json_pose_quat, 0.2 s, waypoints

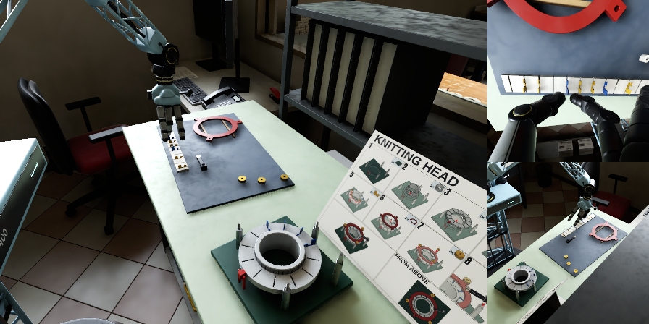R 485 572 66, -9 -10 -99, 12 -99 9, 7, tips 0 -17 176, 30 124 157, 0 14 178, -30 124 157. Base. Camera 476 -516 632, 23 79 -57, 96 -28 0
{"arm": {"position": [0.485, 0.572, 0.066], "rotation": [0.047, 0.996, 0.057, -0.049], "gripper": 0.007, "thumb": [0.000, -0.017, 0.176], "index": [0.030, 0.124, 0.157], "middle": [0.000, 0.014, 0.178], "ring": [-0.030, 0.124, 0.157]}, "base": [0.000, 0.000, 0.000]}

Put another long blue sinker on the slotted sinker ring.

{"arm": {"position": [0.485, 0.571, 0.054], "rotation": [0.047, 0.996, 0.055, -0.049], "gripper": 0.008, "thumb": [0.000, -0.016, 0.176], "ring": [-0.030, 0.125, 0.157]}}
